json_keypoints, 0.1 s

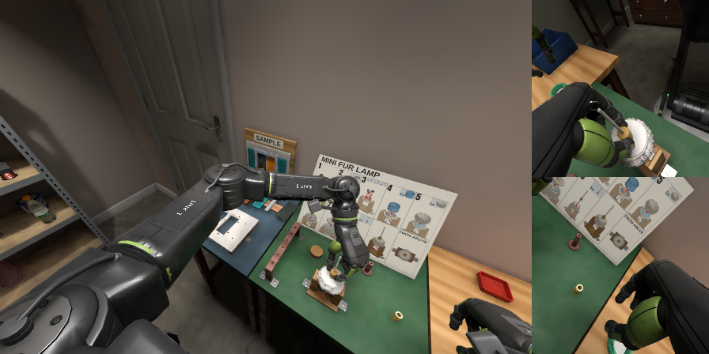R 360 -250 166, -1 1 -100, 100 7 -1, 14, tips 15 26 124, 15 67 126, 6 44 74, -10 40 66, -21 39 59. L 394 -13 135, -22 16 -96, 60 80 0, 5, tips 16 -33 124, 17 -60 125, 7 -45 63, -11 -43 56, -22 -42 51. Base. Camera 100 38 633, 71 37 -61, 46 -89 0
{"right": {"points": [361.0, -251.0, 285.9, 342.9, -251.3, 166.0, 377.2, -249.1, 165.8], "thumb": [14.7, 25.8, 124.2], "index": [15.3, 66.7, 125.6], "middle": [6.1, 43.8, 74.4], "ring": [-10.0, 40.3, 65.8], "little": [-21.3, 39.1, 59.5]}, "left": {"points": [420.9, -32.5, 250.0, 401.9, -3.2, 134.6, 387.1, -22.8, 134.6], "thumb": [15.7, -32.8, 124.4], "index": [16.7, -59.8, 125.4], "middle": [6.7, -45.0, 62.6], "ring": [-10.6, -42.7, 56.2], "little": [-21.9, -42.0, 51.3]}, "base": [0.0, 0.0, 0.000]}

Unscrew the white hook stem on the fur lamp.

{"right": {"points": [360.9, -250.7, 286.4, 342.8, -251.3, 166.5, 377.3, -249.0, 166.3], "thumb": [14.7, 25.9, 124.2], "index": [14.4, 67.5, 125.7], "middle": [6.0, 43.7, 74.4], "ring": [-10.0, 40.3, 65.9], "little": [-20.7, 39.1, 59.8]}, "left": {"points": [426.3, -21.6, 248.9, 398.2, -1.8, 133.5, 391.7, -20.8, 133.5], "thumb": [17.3, -47.3, 120.2], "index": [18.5, -44.9, 120.4], "middle": [6.7, -45.0, 62.5], "ring": [-10.8, -42.9, 55.8], "little": [-21.4, -41.6, 51.7]}}
